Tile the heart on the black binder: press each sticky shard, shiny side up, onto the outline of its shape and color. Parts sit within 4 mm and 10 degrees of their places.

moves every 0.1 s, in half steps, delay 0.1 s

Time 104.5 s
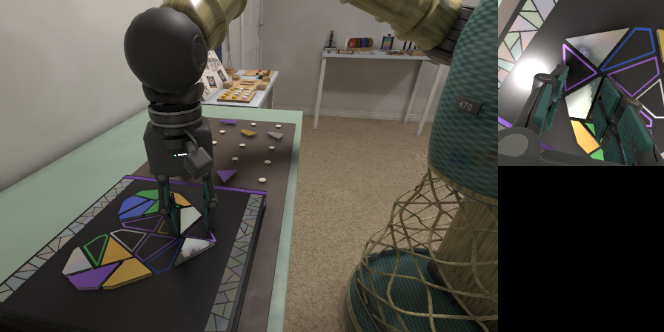C530 R479567329500600500403500477041e520466433

R500498500
R502488500
R496480497498500502500
R476482487485500504500
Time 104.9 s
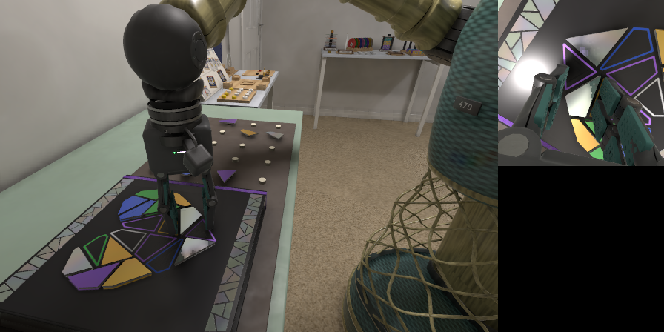C530 R479566329500600500403500477041e520466433

R457492476475500509500
R466504483479500505500
R487510494
R498516498e494514503
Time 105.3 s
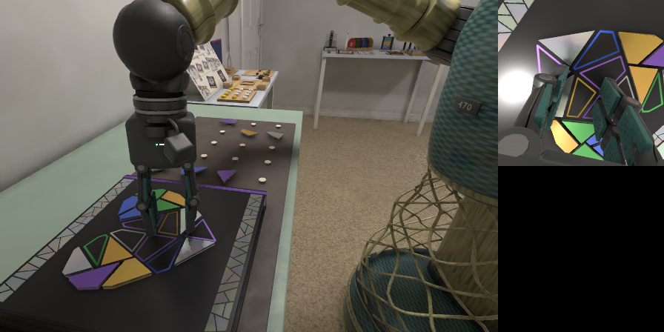C530 R473565325497599487403494478041e519468437

R500522498e494516499
hold
R500522500
hold
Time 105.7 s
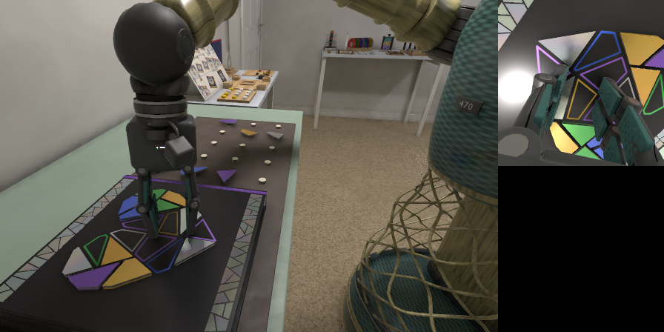C530 R473566325497599488403494477041e519469437

hold
R496494499
R494470503499502504512
R491464523504514501500
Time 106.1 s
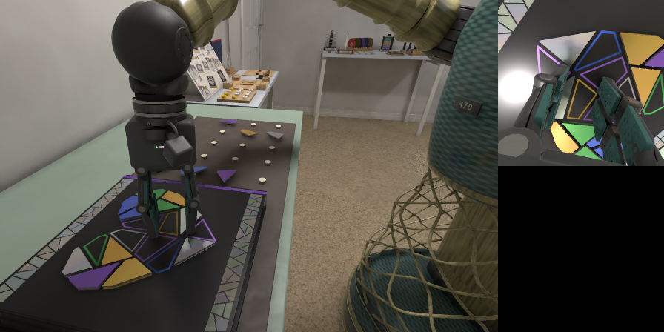C530 R473565325497599488403495478041e519469437

R490474549513528496500e508476513
R479490580515544492500e507478525
R473496601515556492500e509472539
R471496613511562495500e511472556
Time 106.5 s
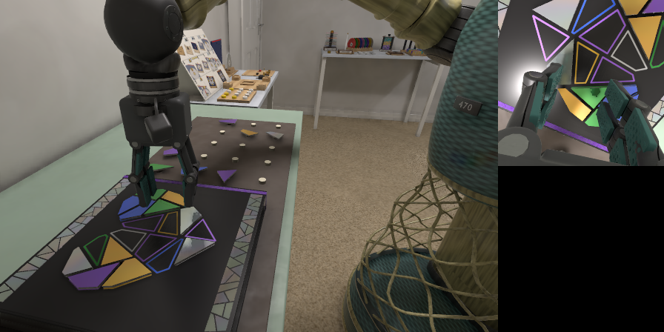C530 R469560338499600497400499503054e521463440

R473500613504564497500
R469504613500564498500
R469504613500562500500e513478570
R471506613502562500500e513482568
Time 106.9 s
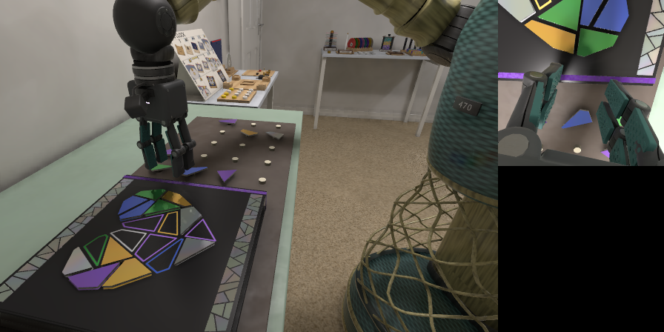C530 R463561363500600499413500548054e523457454

R471510613502562498500e514486562
R469512611500562500500e517486559
R472514609500562500500e517488555
R475514602502558500500e514492548
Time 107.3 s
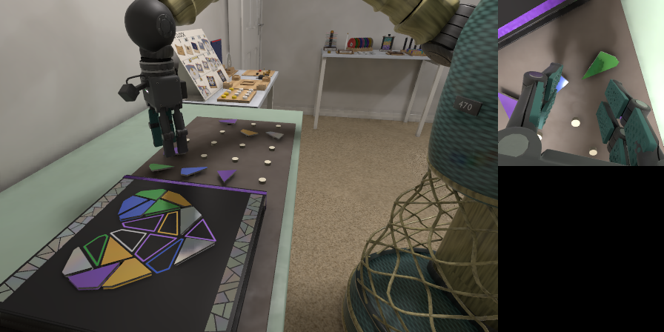C530 R456563388500600500444500583054e527454468

R476516590502550500500
R482516564500536500500
R489512541500524500500
R495504520
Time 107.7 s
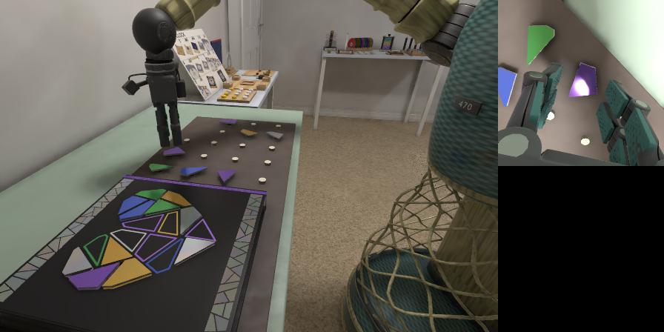C530 R452566405500600499475501597054e529453478

R499500504502502500500
hold
hold
R498524498500502500500
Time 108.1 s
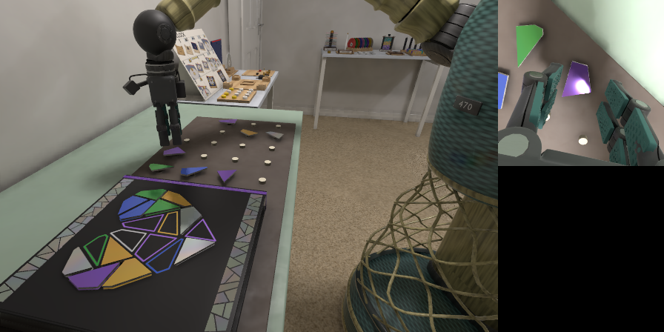C530 R451567406500600500478500598054e529453478

R498544498500504500500
R498544498500504500500e487524494
R500526500
R502510502
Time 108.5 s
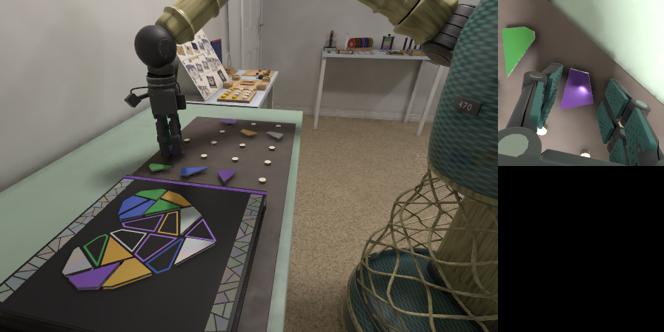C530 R451574406500600500480500598054e527456477

R502502500
hold
R500500498500500500481
hold
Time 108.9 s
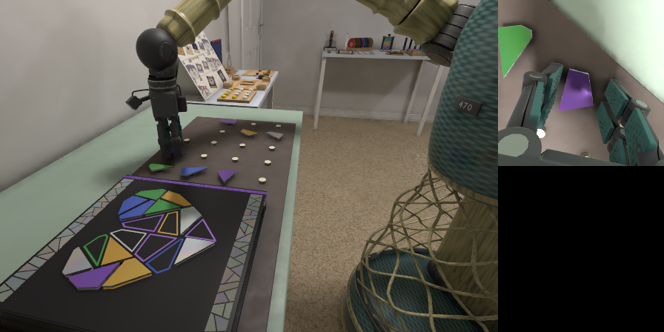C530 R451575406500600500480500598054e527457477

hold
hold
R500482500
R500450500
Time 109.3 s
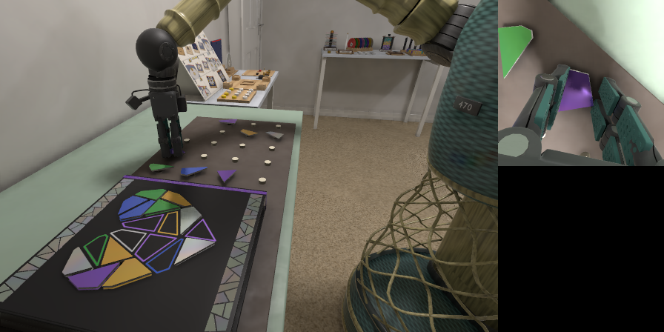C530 R451575406500600500480500598039e527457477

R502442500
R502468498
hold
hold
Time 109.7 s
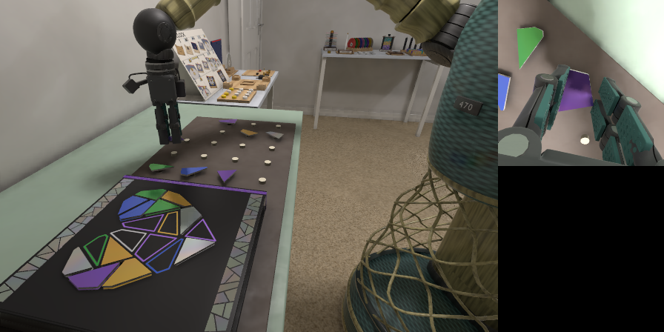C530 R451566406500600500480500598039e530452477

hold
R505484474500494500500e497500490
R509472443500488500500e495496473
R516478409502480500500e491496448
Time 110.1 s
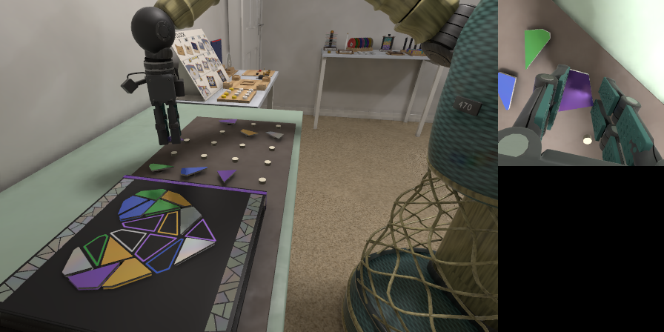C530 R452565402500600500477500597039e529452477

R521488388500474500500e485502429
R522492376500472500500e484506421
R522490376500472500500e486508422
R522490376500472500500e488510420
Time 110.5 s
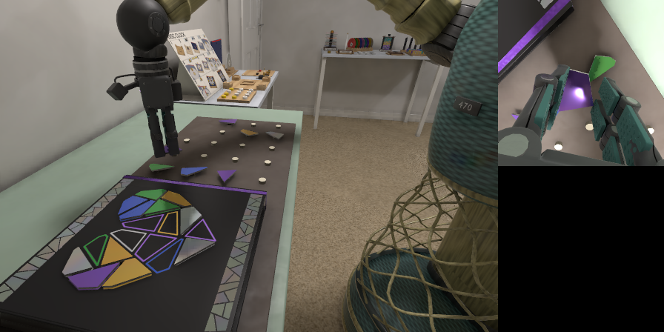C530 R456562378500600501459499591039e527452463

R522490376498474500500e488514420
R522494376498474500500e490518418
R522496378498472500500e493522414
R522498378500472502500e495526413
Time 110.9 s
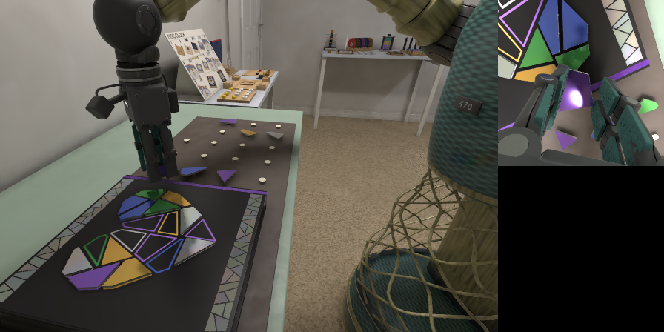C530 R461560351501600501441500581039e524455444

R522502378500472502500
R521506388498474502500
R519508402498478500500
R514506427498484500500e501528446
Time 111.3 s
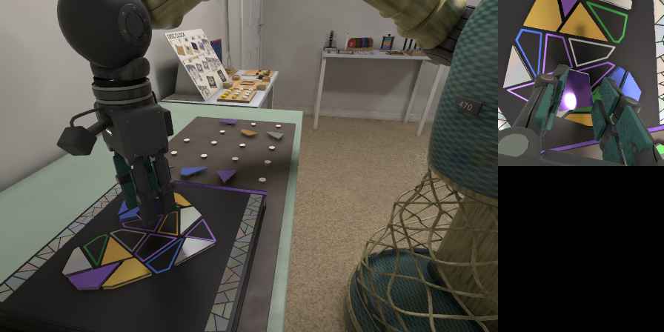C530 R465561326500600500426500568039e524461425

R508508455500490500500e500522468
R503510480
R501508494
R502508500
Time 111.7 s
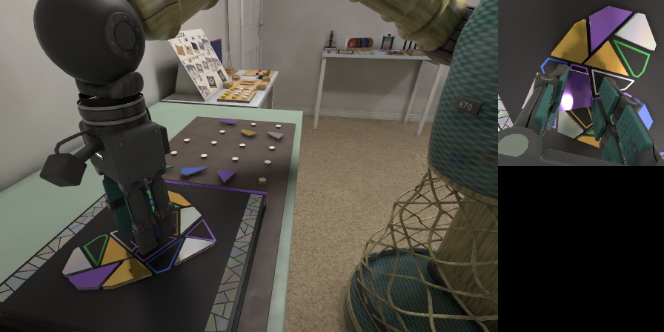C530 R467563317501600501422500563039e524466415

hold
hold
R500500500
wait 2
R498510500
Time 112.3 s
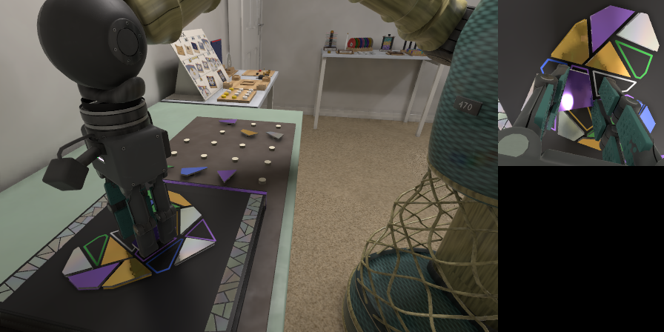C530 R467564317501600500422500563039e524467415

R498518500
R500520500
R500514500500500502510
R500506500500500502508
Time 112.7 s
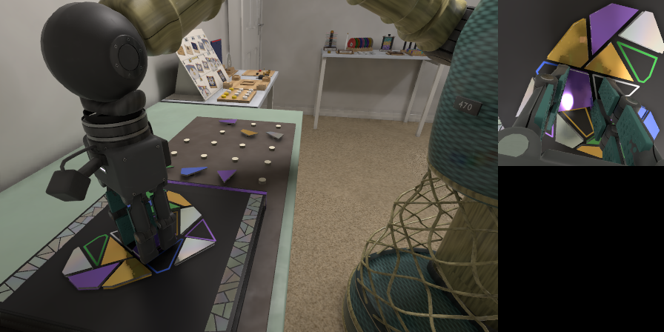C530 R466567317500600500422500563039e523468415

hold
hold
hold
hold
hold
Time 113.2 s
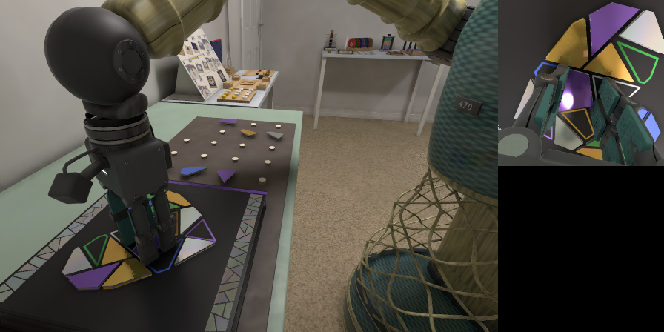C530 R466567317500600500422500563040e523468415

hold
R500498500
R500490500
R496482499498500502500
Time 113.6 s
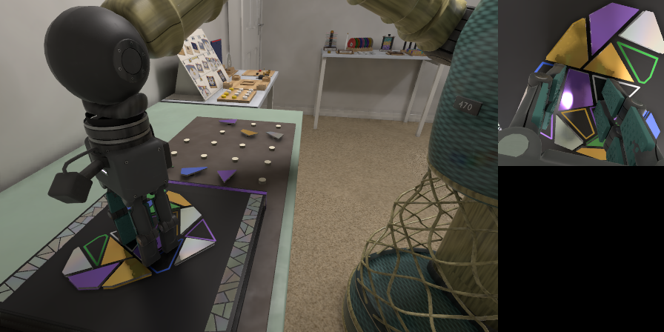C530 R466567317500600500422500563047e523468415

R474482499494500513500
R452490500491500525500e502484512
R462500499493500519500
R486510500497500508500
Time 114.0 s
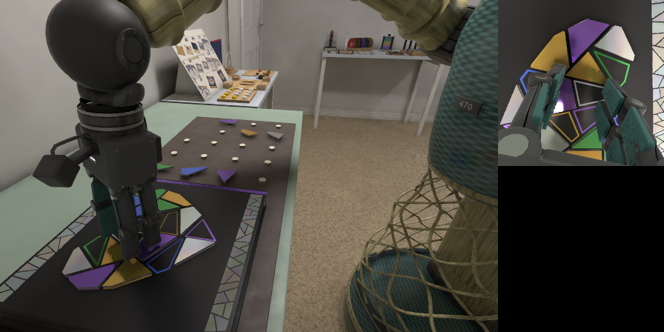C530 R460564317489599496423494563047e524465416

R498518500
R500520500
R500522502
hold
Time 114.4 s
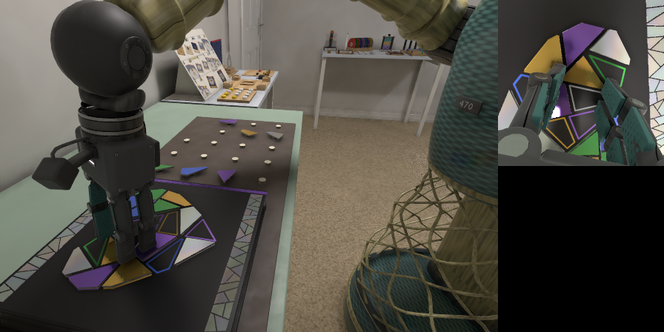C530 R459566317488599495423494563047e524466416

hold
hold
R497492504
R497470508
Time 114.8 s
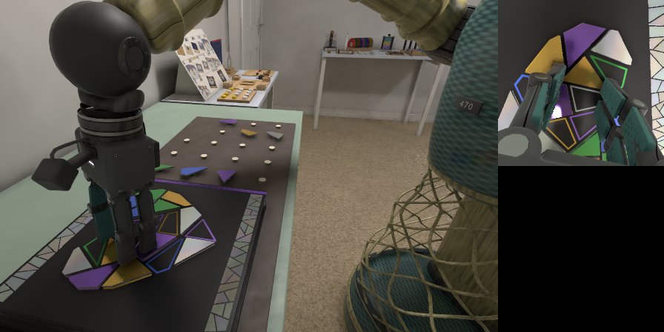C530 R459566317489599494423495563047e523466416

R497464526503504496500
R496474550506510489500e494496531
R488490579506516483500e487504551
R483498601506520483500e488500565
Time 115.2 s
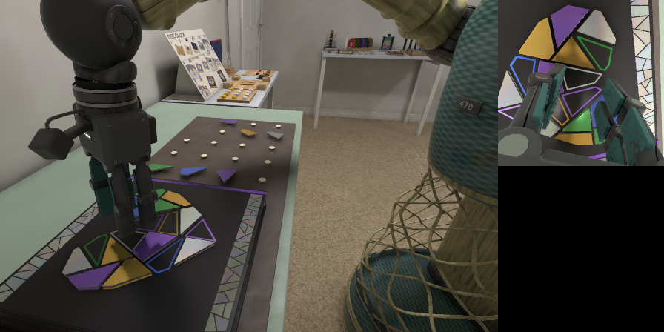C530 R458560323492600497425496566047e524463420

R481498613504522488500e492488578
R483502613501522496500e497480582
R481506615500524500500e499480583
R481508613500524500500e504482581
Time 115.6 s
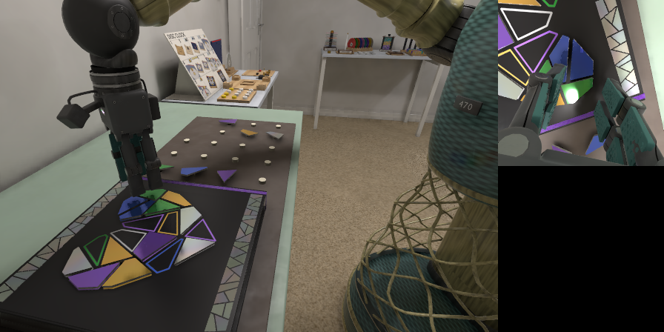C530 R455560346500600500436500577047e522461436

R481510613500522498500e504488577
R482514611502522498500e505492573
R483516603502522500500e506494565
R486518589500518500500e507496557
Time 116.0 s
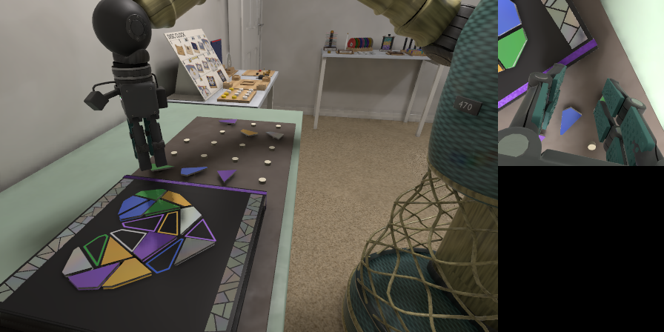C530 R450563373500600500452500588047e523458454

R489516565500514500500e503502541
R493514541502510500500
R496508518
R499500504
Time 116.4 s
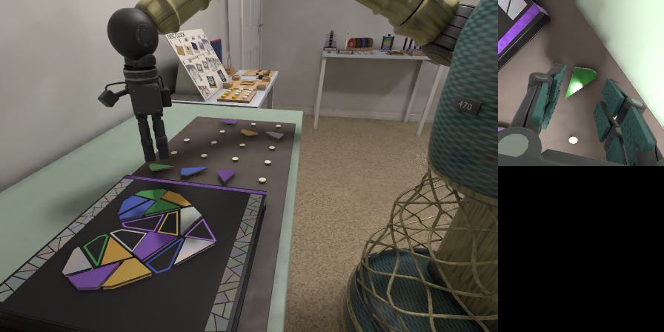C530 R448567386500600500461500592047e524458464

hold
hold
R502526498500504500500
R502546498500508500500
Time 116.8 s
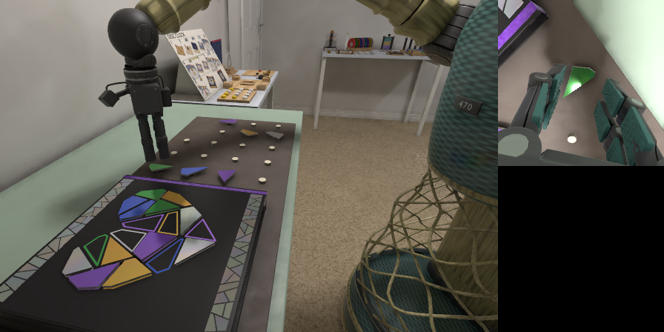C530 R448567386500600500461500592047e524458464

R502546498
R500526500
hold
R500502500
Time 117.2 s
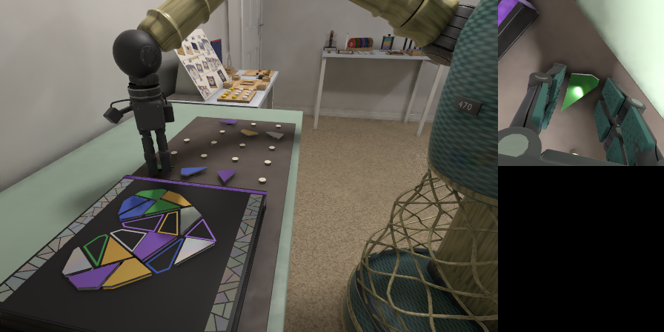C530 R448575386500600500464500593047e522461462

R500500498500500500481
hold
hold
hold
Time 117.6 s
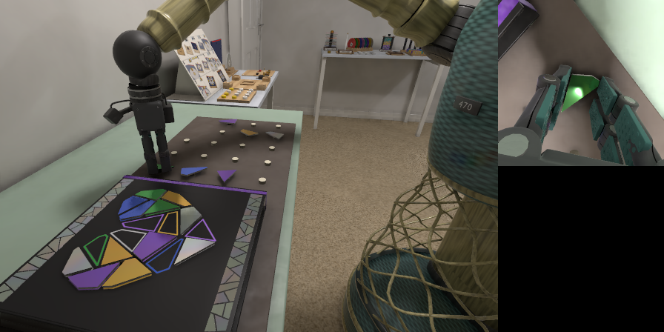C530 R448575386500600500464500593032e522461462

R502494500
R502466500e506490513
R500442500500500500496
R500454500
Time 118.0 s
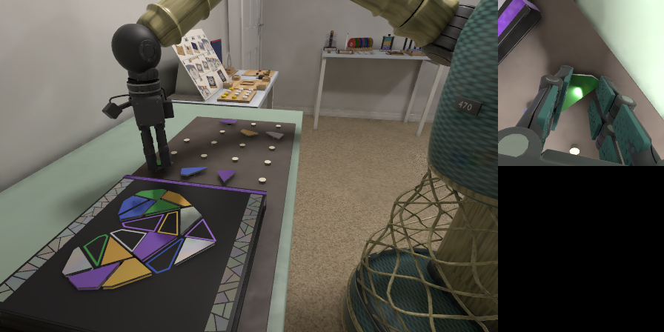C530 R448573386500600500464500593032e523460463

R500484500
hold
hold
R501484474500512500500
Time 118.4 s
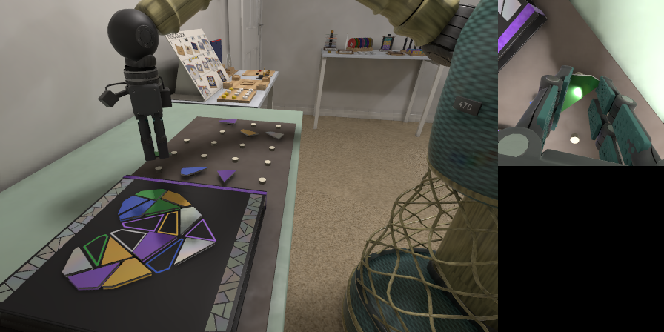C530 R448567386500600500464500593032e524458464

R503472446500524500500
R503476416500536500500
R504486396500546500500e498498409
R501490385500552500500e497504397
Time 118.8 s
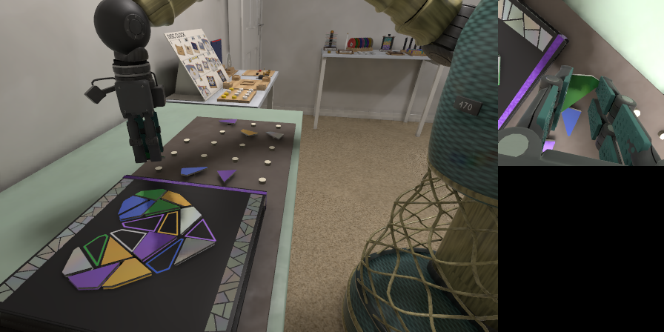C530 R448562372500600500484500599032e524455454

R501490383500552500500e502508395
R503488385500552502500e506510394
R503492385500552502500e510514394
R501496385498552502500e510522394
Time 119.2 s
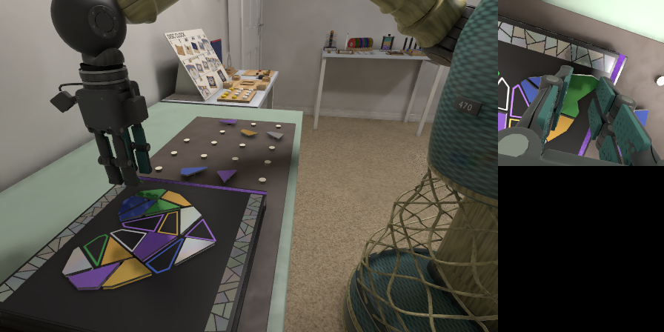C530 R449560348500600501524499597032e525457431

R503502385498552500500e511530397
R503504396500548500500e513536403
R502506407500542502500e513538415
R501508434500532502500
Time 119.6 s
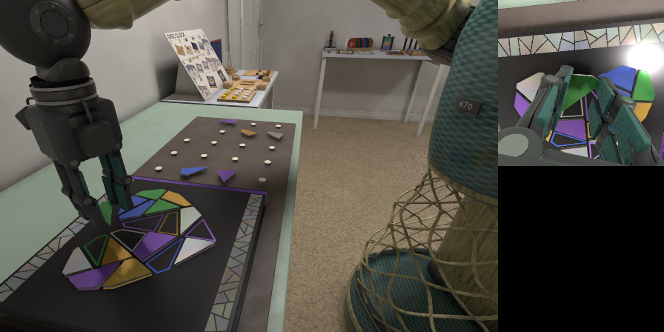C530 R449560324501600500558499582032e527463408

R501510458500520502500
R501510480
R501510494498502500500
R498506502
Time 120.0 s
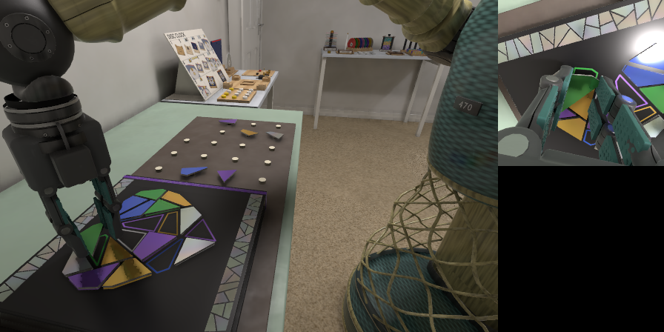C530 R449563316500600500568500574032e529469398

R498504502
hold
hold
hold
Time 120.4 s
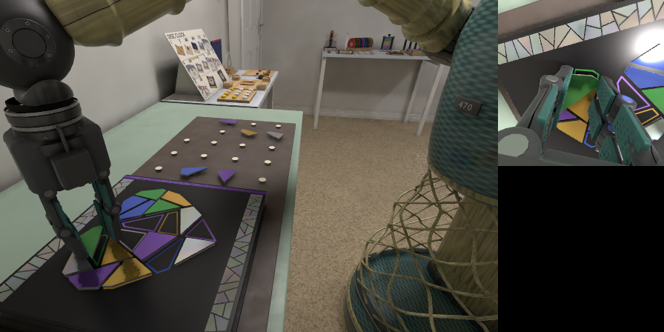C530 R449564316500600500568500573032e529470398

R501508504
R501516506
R501514504
R500508502500500500510
R500502500500500500508
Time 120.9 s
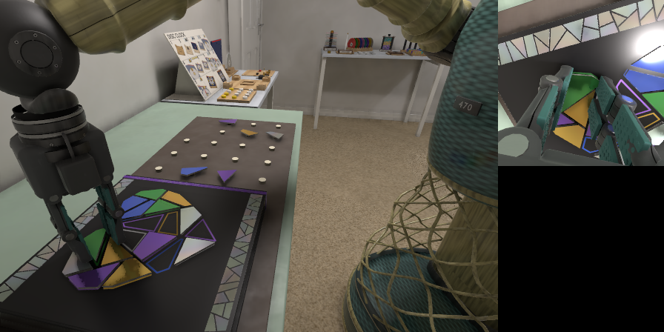C530 R449566317500600500568500573032e528470399

hold
hold
hold
R502494500
R499488504504500501500
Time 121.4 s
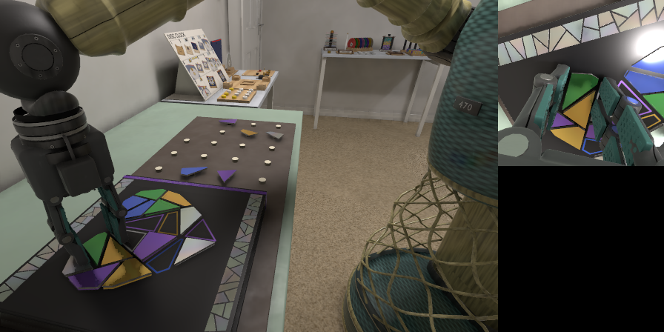C530 R449566317500600500568500573040e528471399

R496488528516500504500
R494494550525500509500
R493500537519500507500
R498508514
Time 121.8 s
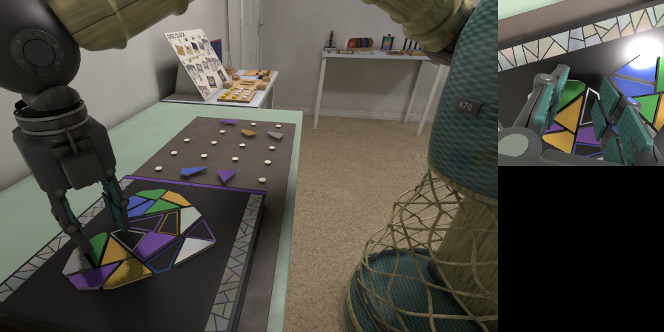C530 R448565321498600507568496573040e530467397

R500520502
R500522500
R502522500502500500500
hold
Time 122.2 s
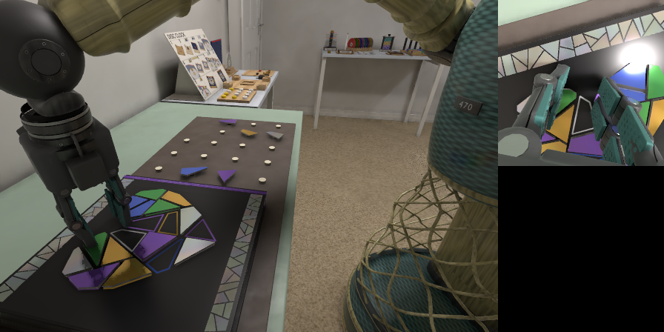C530 R448566324496599512568494573040e530468396

hold
hold
R504494503e498502500
R505470507504500497504
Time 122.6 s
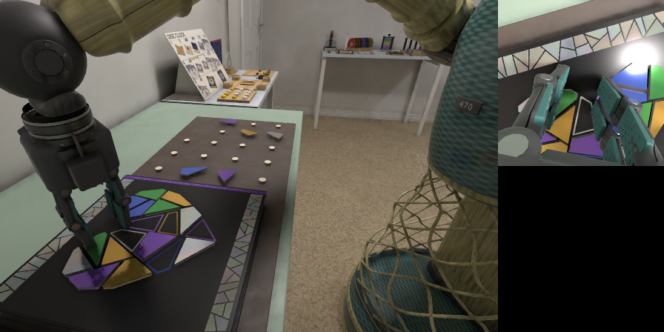C530 R448566324495599511568495573040e530468397

R513466526496498497500
R526476552486498496500
R539486586483496494500
R548492609483494494500e499422635
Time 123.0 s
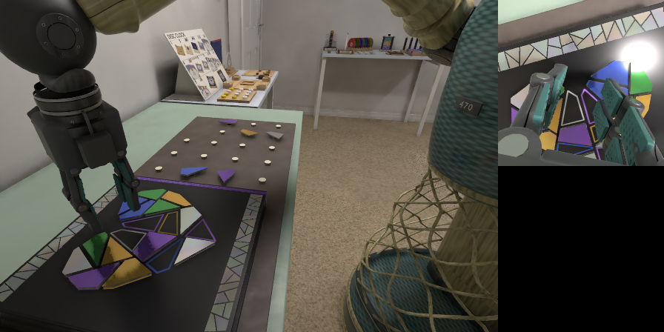C530 R451561329497600508568496574045e530459405

R557494620491494495500e507428632
R559496621496494498500e517434615
R557498620500494498500e525440604
R557500622500494498500e527446600
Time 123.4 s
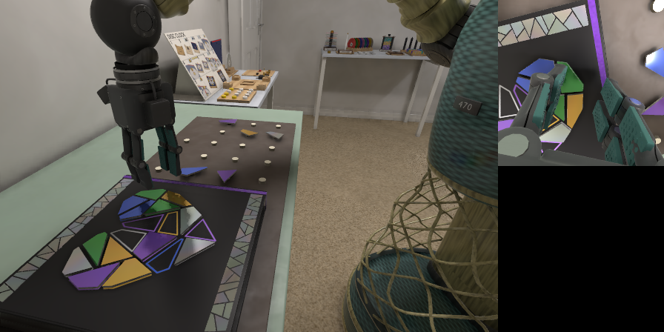C530 R462560354499600500564501577045e532443432

R556502624500496498500e529452601
R557502622500496498500e532458597
R557504622502494498500e536464595
R557506622502494498500e538468596
